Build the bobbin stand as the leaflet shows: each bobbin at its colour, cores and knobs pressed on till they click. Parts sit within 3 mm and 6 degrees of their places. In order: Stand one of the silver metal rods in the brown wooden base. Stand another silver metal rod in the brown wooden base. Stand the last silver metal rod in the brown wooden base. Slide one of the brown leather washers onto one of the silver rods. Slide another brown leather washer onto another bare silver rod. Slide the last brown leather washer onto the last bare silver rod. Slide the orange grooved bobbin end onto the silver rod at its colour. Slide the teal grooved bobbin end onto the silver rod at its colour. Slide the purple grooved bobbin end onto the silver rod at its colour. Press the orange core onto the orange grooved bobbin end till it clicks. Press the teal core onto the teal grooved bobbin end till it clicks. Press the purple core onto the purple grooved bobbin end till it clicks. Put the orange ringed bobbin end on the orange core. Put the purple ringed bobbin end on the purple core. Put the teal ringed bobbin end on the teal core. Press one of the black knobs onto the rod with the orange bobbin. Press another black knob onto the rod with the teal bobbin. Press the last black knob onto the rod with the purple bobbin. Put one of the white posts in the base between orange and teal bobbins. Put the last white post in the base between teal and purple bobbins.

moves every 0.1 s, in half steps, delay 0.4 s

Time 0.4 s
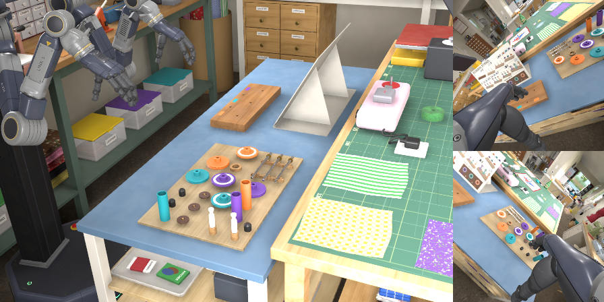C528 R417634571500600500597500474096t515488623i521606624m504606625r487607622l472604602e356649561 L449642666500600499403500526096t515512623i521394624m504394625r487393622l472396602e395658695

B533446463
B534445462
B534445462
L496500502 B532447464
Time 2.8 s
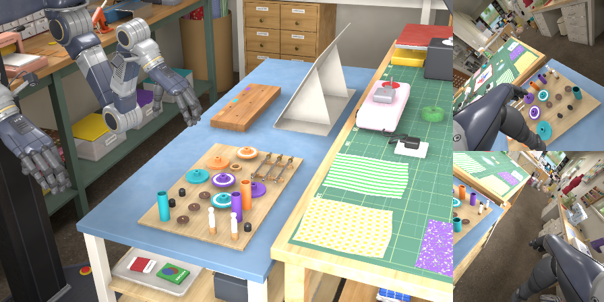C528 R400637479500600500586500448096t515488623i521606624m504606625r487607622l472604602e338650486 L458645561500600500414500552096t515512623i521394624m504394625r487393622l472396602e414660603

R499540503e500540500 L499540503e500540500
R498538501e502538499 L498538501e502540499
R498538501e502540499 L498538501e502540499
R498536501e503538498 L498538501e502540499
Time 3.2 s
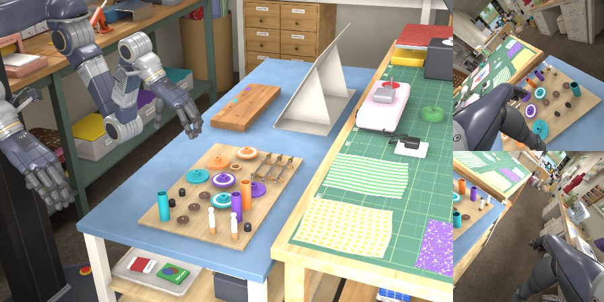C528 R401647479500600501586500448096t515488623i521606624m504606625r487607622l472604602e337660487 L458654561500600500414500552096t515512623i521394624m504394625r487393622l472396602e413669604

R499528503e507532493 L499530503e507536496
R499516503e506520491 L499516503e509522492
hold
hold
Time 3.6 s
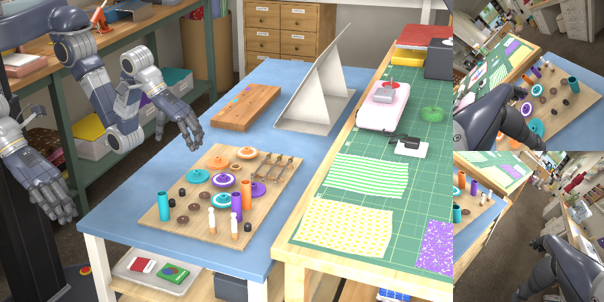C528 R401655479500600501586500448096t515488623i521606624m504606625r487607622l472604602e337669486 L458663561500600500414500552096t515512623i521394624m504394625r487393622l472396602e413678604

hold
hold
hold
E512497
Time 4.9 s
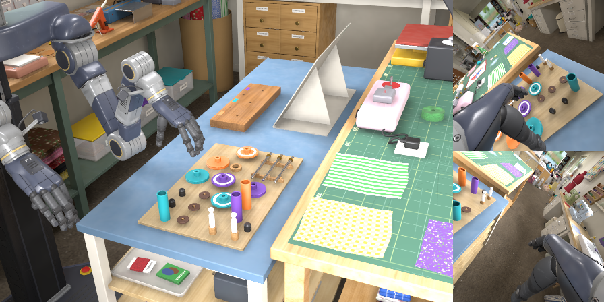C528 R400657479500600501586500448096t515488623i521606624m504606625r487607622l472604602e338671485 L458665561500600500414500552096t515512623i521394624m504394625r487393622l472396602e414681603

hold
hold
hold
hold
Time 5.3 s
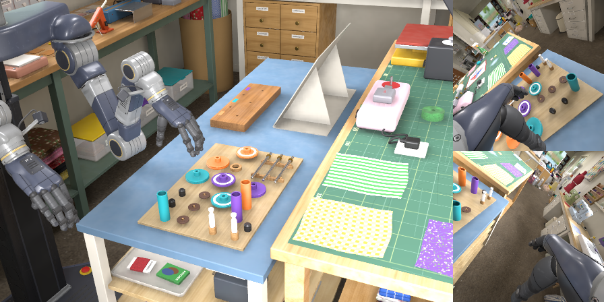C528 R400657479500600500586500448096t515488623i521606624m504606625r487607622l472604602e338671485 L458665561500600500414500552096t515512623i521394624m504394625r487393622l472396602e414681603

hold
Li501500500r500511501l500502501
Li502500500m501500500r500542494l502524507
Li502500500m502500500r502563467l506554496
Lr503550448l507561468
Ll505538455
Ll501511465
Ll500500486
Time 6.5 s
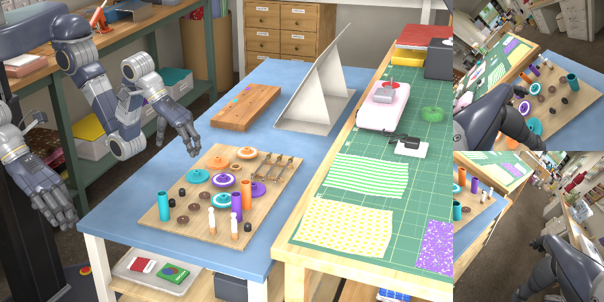C528 R400657479500600501586500448096t515488623i521606624m504606625r487607622l472604602e338671485 L458665561500600500414500552096t515512623i523394624m506394625r490460571l478462564e414681603

L581518517500496500500t500487500i500510499m500512500
L595524522t500487500i500511500m500512500
L599526522498496498500t500486500i500512500m500512500
L599528522498494498500t500488500i500512500m500512500
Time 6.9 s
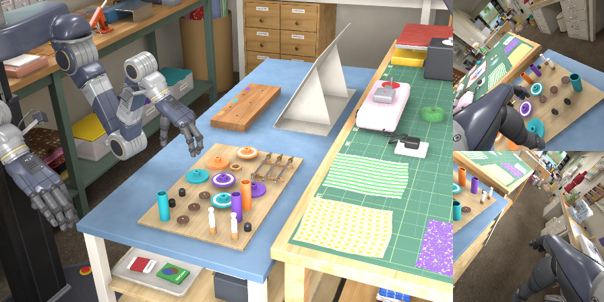C528 R400657479500600501586500448096t515488623i521606624m504606625r487607622l472604602e338671485 L463665562500600500414500551082t515503624i523408626m506404625r490460566l478461560e416680604

L601526520500494498500t500490500i500512500m500512500
L601526520500496498500t500491500i500512500m500512500
L599528520498496498500t500491500i500505500m500511500
L599528522498494498500t500495500i500505500m500505500
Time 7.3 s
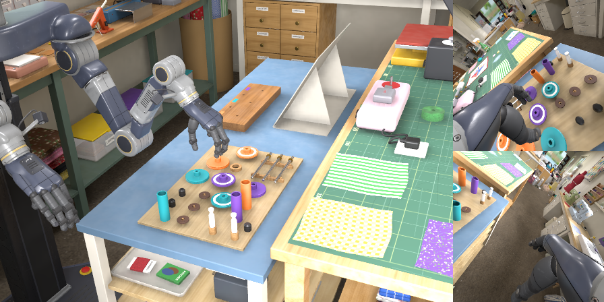C528 R401657479500600500586500448096t515488623i521606624m504606625r487607622l472604602e338671485 L486672566499600500412499548047t515484624i523423625m506421625r490460566l478461560e421678606

L601526522500494498500t500497500m500504500
L599524520500496498500t500498499m500502499
L593524517498496498500t501491498i500505499m500506498r500500498l500499498
L577522517498496496500t500498500i500502500m500501500r500500499l500499500
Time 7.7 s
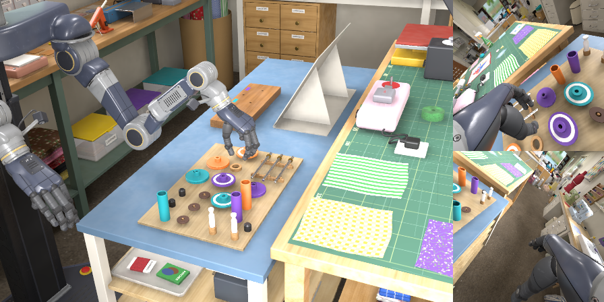C528 R401657479500600500586500448096t515488623i521606624m504606625r487607622l472604602e338671485 L508678570499600500411499545025t515474625i523433625m506434625r490460566l478461560e429672607

L553520511500496496500t500494499i500504499m500503499r500499498l501500499
L528512506t499503501i500498500m501497501r500500501l501500501
L510502503
hold
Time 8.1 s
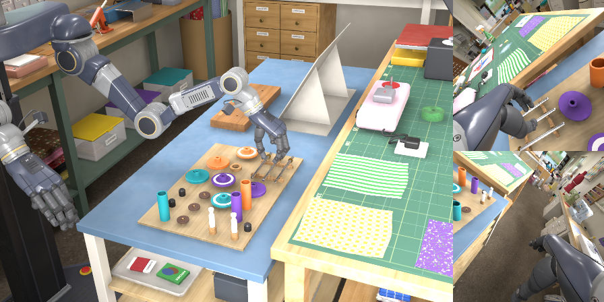C528 R401657479500600500586500448096t515488623i521606624m504606625r487607622l472604602e338671485 L527683574499600500409499542016t516469623i524437625m506438624r490460565l478461559e438662608

hold
hold
hold
hold
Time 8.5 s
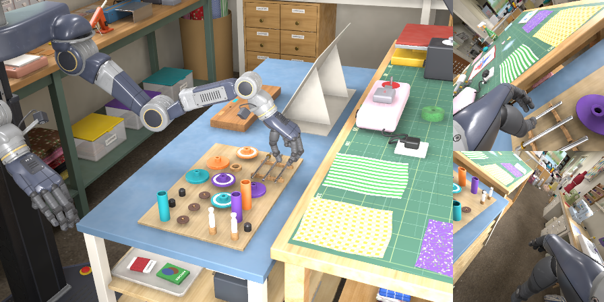C528 R401657479500600500586500448096t515488623i521606624m504606625r487607622l472604602e338671485 L532686575500600500409500541019t515470624i524436625m507436625r490460566l479461560e440660608

L496498500
hold
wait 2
L498498502
hold
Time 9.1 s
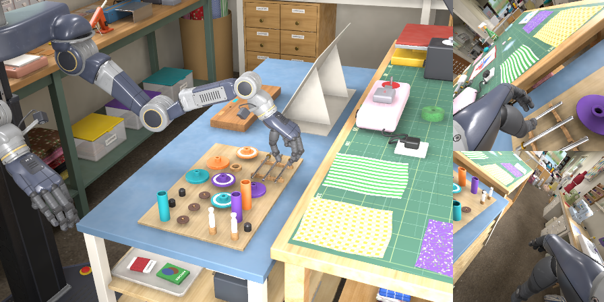C528 R401657479500600500586500448096t515488623i521606624m504606625r487607622l472604602e338671485 L532685575500600500409500541020t515471624i524436625m507435625r490460566l479461560e439661608

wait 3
L494516500
L492532500500502500500
L494536500
L496528500
L496518502
hold
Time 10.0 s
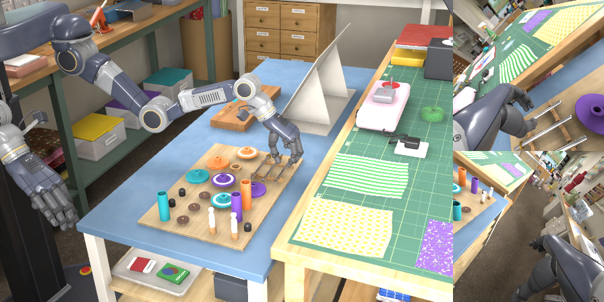C528 R401657479500600500586500448096t515488623i521606624m504606625r487607622l472604602e338671485 L531689575500600500409500542020t515471624i524436625m507435625r490460566l479461560e438662609

hold
Lt500496500i500503500m500504500
Lt500495500i500504500m500505500
Lt500495500i500504500m500505500
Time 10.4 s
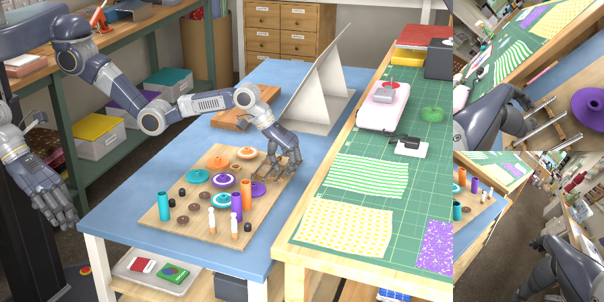C528 R401657479500600500586500448096t515488623i521606624m504606625r487607622l472604602e338671485 L531693575500600500409500542020t515471624i524436625m507435625r490460566l479461560e437664609

Lt500495500i500504500m500505500
Lt500496500i500504500m500505500
Lt500496500i500504500m500505500
L498498500t500496500i500505500m499500500
Lt500497499i500501500m499502499
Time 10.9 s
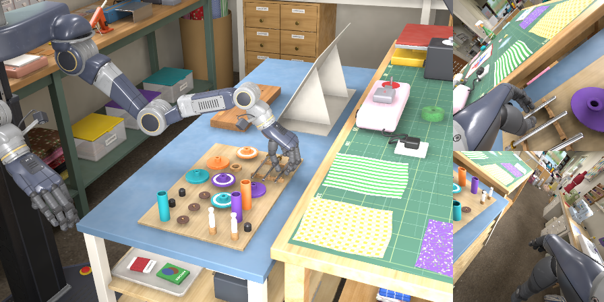C528 R401657479500600500586500448096t515488623i521606624m504606625r487607622l472604602e338671485 L531693575500600500409500542011t515466624i524440625m507440625r490460566l479461560e437664609

Lt501491496i499503498m499505497r500500498l500500498
Lt502485494i498506497m500509496r500500497
Lt502484494i498508497m500509496l500500497
Lr500500497
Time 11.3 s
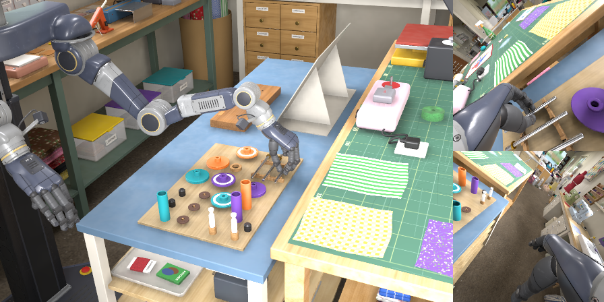C528 R401657479500600500586500448096t515488623i521606624m504606625r487607622l472604602e338671485 L531693575500600500409500542005t515463625i524443626m506443626r490460566l479461560e437664609

Lr500500497l501500498
Lr500500497l501499498
L498496502r500500497l501499498
L498486502l500500498
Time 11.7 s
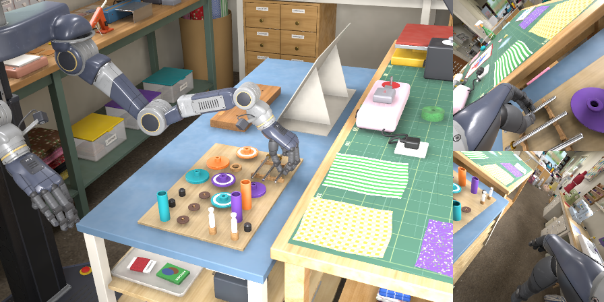C528 R401657479500600500586500448096t515488623i521606624m504606625r487607622l472604602e338671485 L531693575500600500409500542003t515461624i523444625m507444625r490460563l479461557e437664609

L498474502r500499497l500500498
L498462502
L498458500l500499498
L498460500
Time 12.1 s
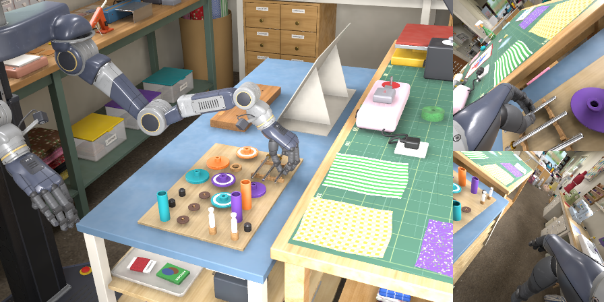C528 R401657479500600500586500448096t515488623i521606624m504606625r487607622l472604602e338671485 L531693575500600500409500542003t515461624i523444625m507444625r491460559l479460554e437664609

L500466500r499499499
L498480502
L498492502r499499499l500499499
hold
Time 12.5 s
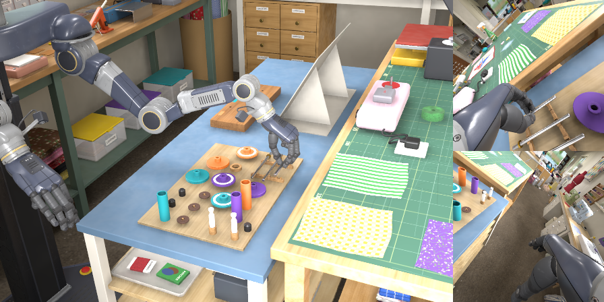C528 R401657479500600500586500448096t515488623i521606624m504606625r487607622l472604602e338671485 L531684575500600500409500542003t515461624i523444625m507444625r491459557l479459552e439661608

hold
L493488518492498504500
L488480537486494507500
L483476559477492509500
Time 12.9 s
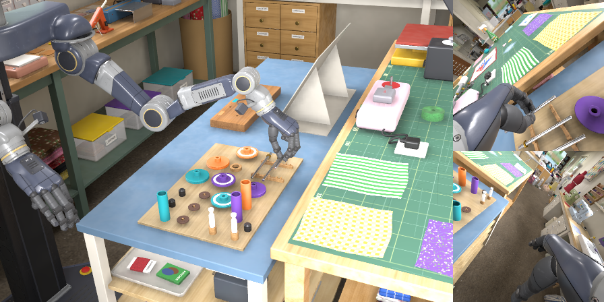C528 R401657479500600500586500448096t515488623i521606624m504606625r487607622l472604602e338671485 L531682575500600500409500542003t515461624i523444625m507444625r490458556l478458551e440660608

L476476571471490512500
L473476579467488512500
L475474579467488512500
L475476579467488512500
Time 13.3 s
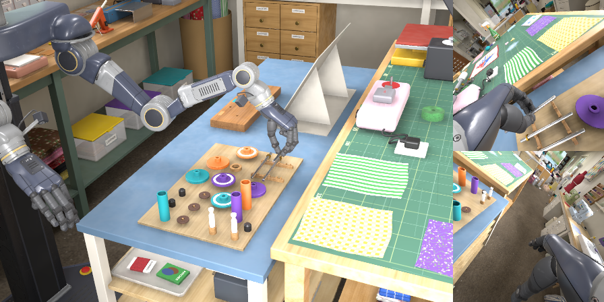C528 R401657479500600501586500448096t515488623i521606624m504606625r487607622l472604602e338671485 L529679581496599490408500539003t515461624i523444625m507444625r490458556l478458551e439662611

L473476579465488512500
L471478578465490512500
L473480579465490510500
L473482579465488508500
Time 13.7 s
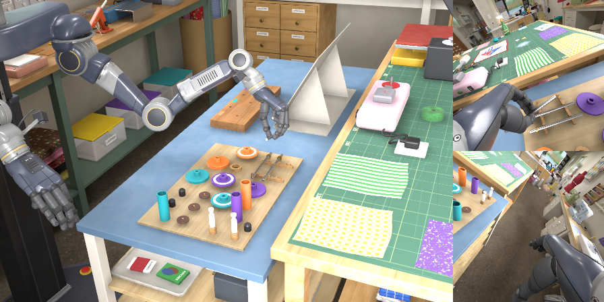C528 R401657479500600500586500448096t515488623i521606624m504606625r487607622l472604602e338671485 L523673599489592462404500529003t515461624i523444625m507444625r490458556l478458551e438665618

L473484579465488508500
L471486578465488508500
L471490576466488506500
L471492576466488504500
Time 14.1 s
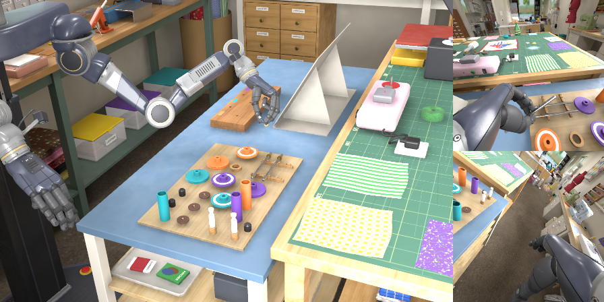C528 R401657479500600500586500448096t515488623i521606624m504606625r487607622l472604602e338671485 L518669614488580441402500521003t515461624i523444625m507444625r490458556l478458551e438667624

L471494576466490504500t501485495i499507497r500499500
L471496576464490504500
L471498576464488504500
L472502574466488504500
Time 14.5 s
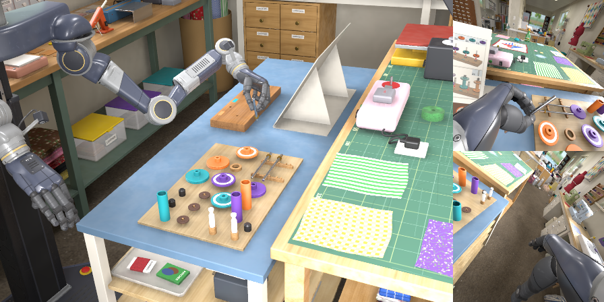C528 R401657479500600500586500448096t515488623i521606624m504606625r487607622l472604602e338671485 L512666630491561421401501512003t515461624i523444625m507444625r490458556l478458551e437668630

L470502574466488502500
L470502574464488500500
L470502574464488498500
L472504570466490498500
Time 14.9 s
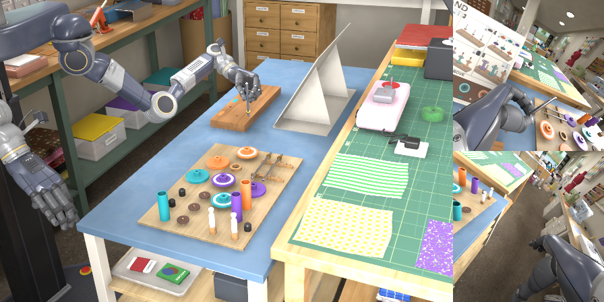C528 R401657479500600500586500448096t515488623i521606624m504606625r487607622l472604602e338671485 L506665646497537407400500503003t515462624i523444625m507444625r490457556l478458551e436668638

L474508565470490498500
L481520545480492499500
L489530523488496499500
R498500498 L494520508
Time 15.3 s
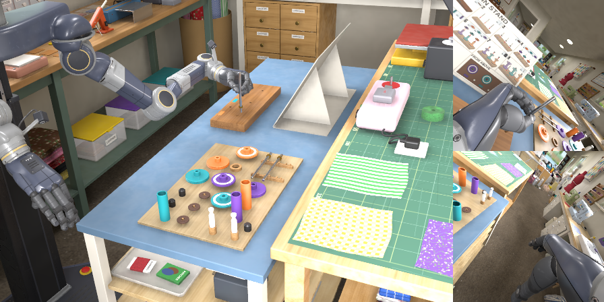C528 R401657479500600500586500448096t515488623i521606624m504606625r487607622l472604602e338671485 L501665662506511401400500494003t515462624i523444625m507444625r490457556l478458551e434668646

L496506502
hold
hold
hold
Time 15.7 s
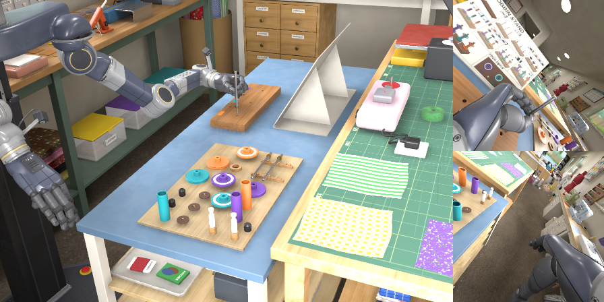C528 R401657479500600500586500448096t515488623i521606624m504606625r487607622l472604602e338671485 L498670669510500400400500490003t515462624i523444625m507444625r490457556l478458551e432668650

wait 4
L498498500502500498500
L500500500504500498500
L500504500
L498506500
L496508500
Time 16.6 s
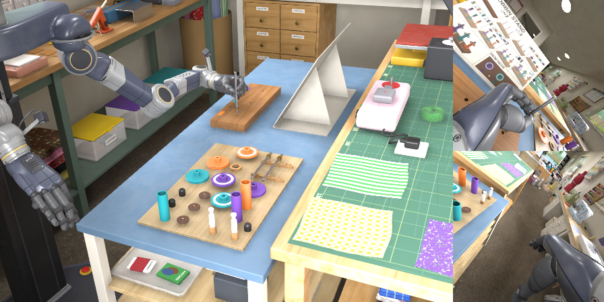C528 R401657479500600500586500448096t515488623i521606624m504606625r487607622l472604602e338671485 L498670669510500400400500490003t515462624i523444625m507444625r490457556l478458551e432668650

L496508500
L498504500
hold
hold
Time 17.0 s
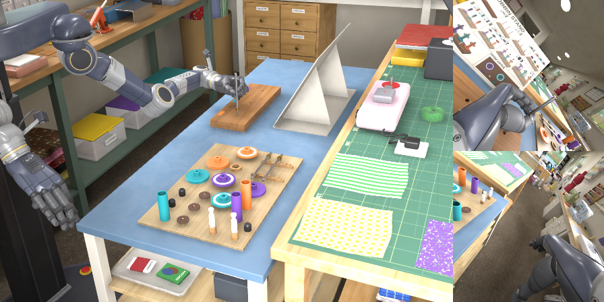C528 R401657479500600500586500448096t515488623i521606624m504606625r487607622l472604602e338671485 L499671669510502400400501490003t515462624i523444625m507444625r490457556l478458551e432668650

L498506498
L496516498
L496520500
L498518500
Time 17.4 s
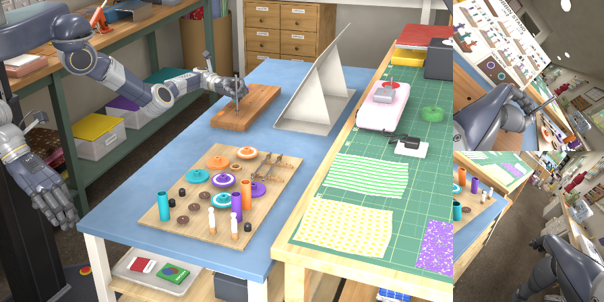C528 R401657479500600500586500448096t515488623i521606624m504606625r487607622l472604602e338671485 L499672669510502400400501490003t515461624i523444625m507444625r490457556l478458551e432668651

L498510500
hold
hold
hold
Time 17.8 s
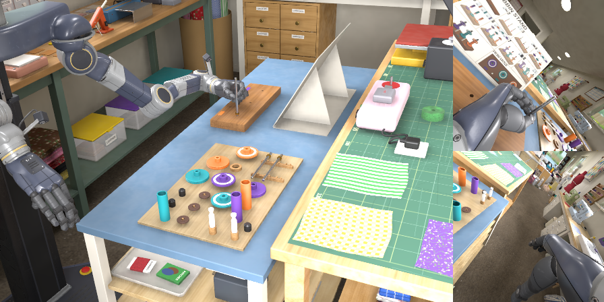C528 R401657479500600500586500448096t515488623i521606624m504606625r487607622l472604602e338671485 L499676669510502400400501490003t515461624i523444625m507444625r490457556l478458551e431669651

Lt500493498i500503499m499505498
Lt499500500i500501500m500501500
Lt500501500i500498500m500498500
Lt500502500i500497500m500497500
Lt500503500i500496500m500496500
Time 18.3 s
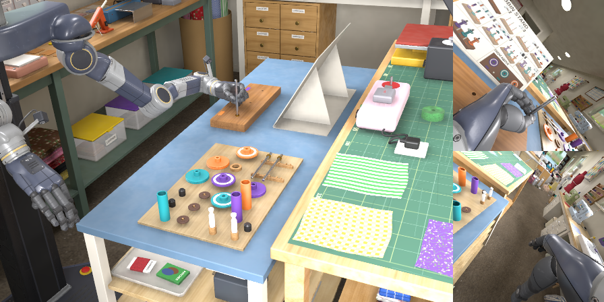C528 R401657479500600500586500448096t515488623i521606624m504606625r487607622l472604602e338671485 L499677669510502400400501490003t515462624i524443625m507444626r490457556l478458551e431669651

Lt500507500i500494500m500493500r500501502l500501501
Li500496500m500495500r500503503l501503503
Lr500502506l500501504
Lr500501504l500501503
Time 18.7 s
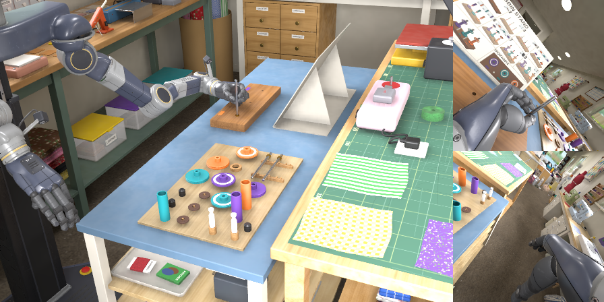C528 R401657479500600500586500448096t515488623i521606624m504606625r487607622l472604602e338671485 L499677669510502400400501490010t515465624i524440625m507440626r490457556l478458551e430669651

Li500499500r500500503l500499504
Lr500500502l501501504
Lr500500502l501501504
L497492512r500500502
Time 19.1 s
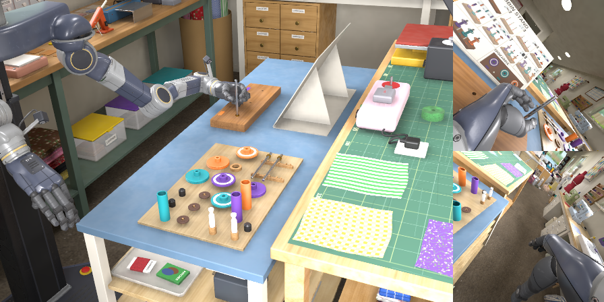C528 R401657479500600500586500448096t515488623i521606624m504606625r487607622l472604602e338671485 L498677669510502400400501490019t515470624i524437625m507436626r490460562l478460555e430669651

L494484532r500500502
L482474541508502500500r500500502
L466464536520506501500
L453464513528508502500
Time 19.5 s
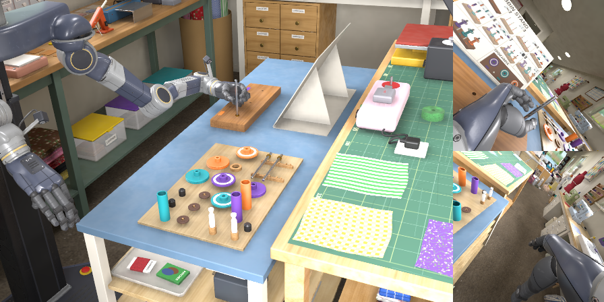C528 R401657479500600500586500448096t515488623i521606624m504606625r487607622l472604602e338671485 L499676670510502400400501490020t515470624i524436625m507436626r490460564l479461559e431669652

L449472485532510502500e481526487
L448482461534512502500e455550485
L449484451534512500500e440556492
L451484447534512498500e440546496
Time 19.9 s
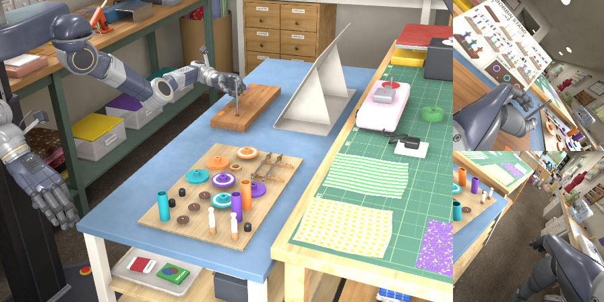C528 R401657479500600500586500448096t515488623i521606624m504606625r487607622l472604602e338671485 L492671677506515401400501494020t515470624i524436625m507436626r490460566l479461560e431666657

L455486445534512498500e448536497
L463490442532512498500e456528495
L476494436532512498500e464522496
L488496431534512496500e470516498
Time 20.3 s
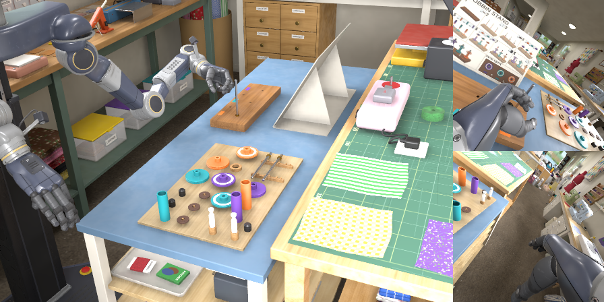C528 R401657479500600500586500448096t515488623i521606624m504606625r487607622l472604602e338671485 L481668667498541409400500502020t515470624i524436625m507436626r490460566l479461560e419677655

L498500426534512496500e474512500
L511504418532512494500e486508495
L523508413532512494500e501504486
L535510410532512494500e515500483
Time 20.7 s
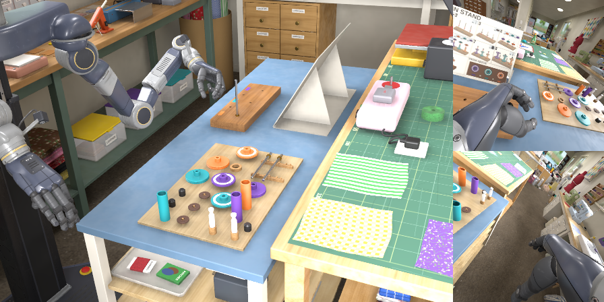C528 R401657479500600500586500448096t515488623i521606624m504606625r487607622l472604602e338671485 L476668652491566425401500512020t515470624i524436625m507436626r490460566l479461560e411682654

L546512407533510492500
L552514407531510492500
L555516411529508492500
L559518413527508492500
